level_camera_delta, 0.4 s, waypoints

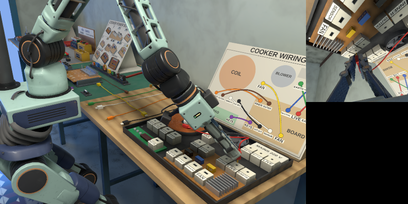R 199 375 602, 65 76 -3, 4 0 100, 11. Base. Camera 1257, 0 38 93, 100 0 0

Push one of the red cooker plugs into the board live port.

R501511501501501500489 B500500500
